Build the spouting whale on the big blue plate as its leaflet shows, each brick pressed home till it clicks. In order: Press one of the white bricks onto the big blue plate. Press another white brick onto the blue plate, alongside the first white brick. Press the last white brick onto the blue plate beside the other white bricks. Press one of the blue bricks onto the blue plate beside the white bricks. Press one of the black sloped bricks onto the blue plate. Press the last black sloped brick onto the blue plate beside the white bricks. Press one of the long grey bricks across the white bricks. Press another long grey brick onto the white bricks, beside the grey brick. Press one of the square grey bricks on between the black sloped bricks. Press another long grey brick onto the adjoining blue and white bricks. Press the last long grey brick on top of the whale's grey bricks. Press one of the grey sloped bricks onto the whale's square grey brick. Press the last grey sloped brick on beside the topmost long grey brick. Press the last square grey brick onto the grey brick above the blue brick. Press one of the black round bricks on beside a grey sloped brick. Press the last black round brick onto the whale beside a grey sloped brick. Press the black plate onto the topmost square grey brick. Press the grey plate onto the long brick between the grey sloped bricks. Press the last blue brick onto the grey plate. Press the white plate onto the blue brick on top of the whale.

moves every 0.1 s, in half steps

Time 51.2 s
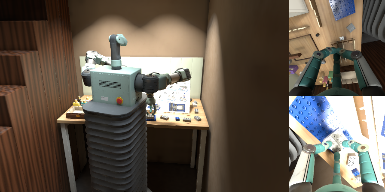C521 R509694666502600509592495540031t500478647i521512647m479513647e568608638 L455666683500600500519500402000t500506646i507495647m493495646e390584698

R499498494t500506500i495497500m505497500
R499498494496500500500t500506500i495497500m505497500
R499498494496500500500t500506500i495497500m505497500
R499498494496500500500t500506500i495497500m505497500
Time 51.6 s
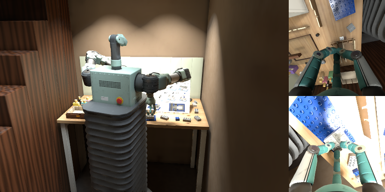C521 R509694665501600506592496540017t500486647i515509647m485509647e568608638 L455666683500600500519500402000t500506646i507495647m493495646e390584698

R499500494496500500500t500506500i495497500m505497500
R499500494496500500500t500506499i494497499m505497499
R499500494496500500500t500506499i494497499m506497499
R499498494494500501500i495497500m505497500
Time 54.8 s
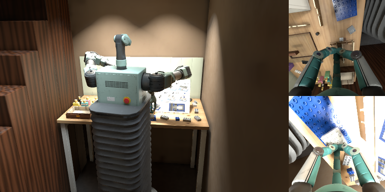C521 R512693670501600500586499550000t500495646i505506647m493504647e574607649 L457666683501600500530500405000t500506646i507495647m493495646e392584693

Ri497498498 B522449563
Rt500502498 B519454556
B514466543
B508482524
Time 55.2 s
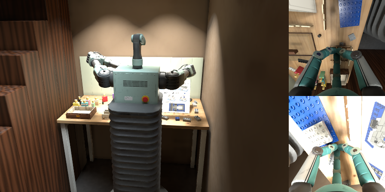C521 R519693679500600500578500562000t500494646i505506647m492505647e581607668 L463666684500600500543500410000t500506646i507495647m493495646e394584682

hold
hold
hold
hold
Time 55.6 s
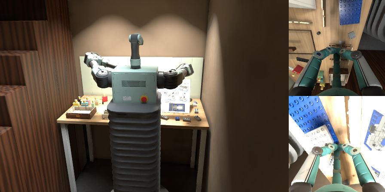C521 R516692678501600500578499563000t500494646i505506647m492505647e581606671 L460666683501600500544500410000t500506646i507495647m493495646e394584681

hold
Rt500503499
hold
hold
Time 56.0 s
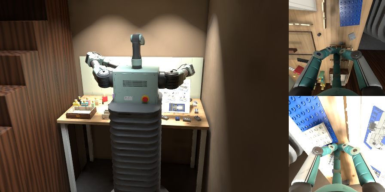C521 R518693679501600500578499563000t500494646i505506647m492505647e581607670 L462666684500600500544500410000t500506646i507495647m493495646e395584682

hold
R504464507t500502499i497498498
R511430517t500494500i504502500m497503499
R512382523500504500500t500480501i516509501m485510500
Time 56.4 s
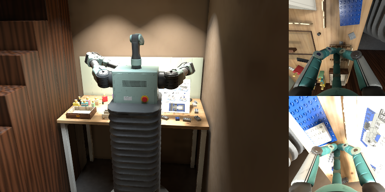C521 R518687681501600500578499563004t500490646i508507646m491506647e582604670 L461666684500600500544500410000t500506646i507495647m493495646e394584682

R507354519498508501500t500477500i523513500m479514500
R498332514499522503500t500479500m482511500
R494324510497534504500t500489500i511505500
R502324517497548506500m496502500
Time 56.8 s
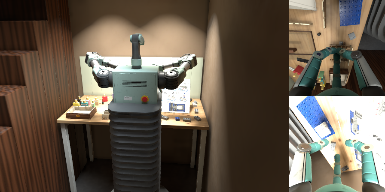C521 R518661683499600500585501552051t500466647i528518647m472518647e585587667 L461666684500600500544500410000t500506646i507495647m493495646e394584682

R521332532495558507500t500499500m499500500
R554354556496568509500
R584382578497574511500i500499500m500499500
R611418596499580512500t500501500
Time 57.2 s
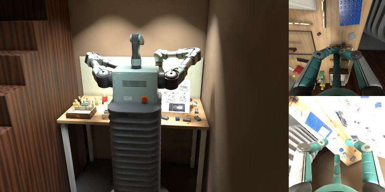C521 R527638693494600499598506517052t500466646i529517647m471518647e590575660 L461666683500600500544500410000t500506646i507495647m493495646e394584682

R627446605499582512500
R636470610501584511500m500499500
R639482611503586510500
R639490611506588511500
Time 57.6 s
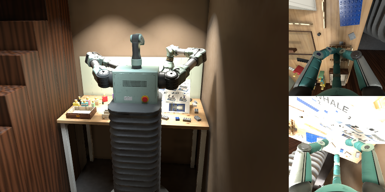C521 R545632709488599502596512476051t500467646i529517647m471517647e598576654 L461666684500600500544500410000t500506646i507495647m493495646e394584682

R636492610506588511500
R637494611507588510500
R637494611508584507500
R636498610509582504500
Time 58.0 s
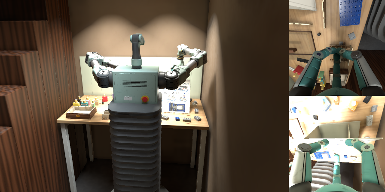C521 R571632730485598513568520430051t500467646i529517647m471517647e600579654 L461666683500600500544500410000t500506646i507495647m493495646e394584682

R630506606509576504500
R610516590508562503500
R586526570507548501500
R567532555506536499500
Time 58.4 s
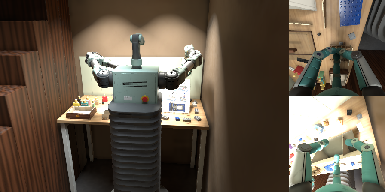C521 R589635745489597521540524411051t500467646i529517647m471517647e593583661 L461666684500600500544500410000t500506646i507495647m493495646e394584682

R557542549506532499500
R551576541506534499500
R545614531506536499500
R535646511504528500500
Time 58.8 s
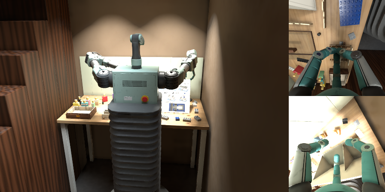C521 R598648753494597525522526406051t500467646i529517647m471517647e583592669 L461666684500600500544500410000t500506646i507495647m493495646e394584682

R526660489
R530662466
R540656447502502499500
R553638437
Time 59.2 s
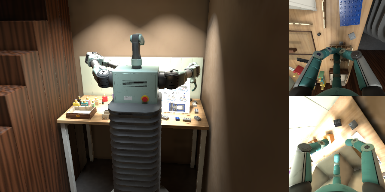C521 R604674749495596526518527405051t500467646i529517647m471517647e591606665 L461666684500600500544500410000t500506646i507495647m493495646e394584682

R558616434
R553584441
R543558453
R528532467
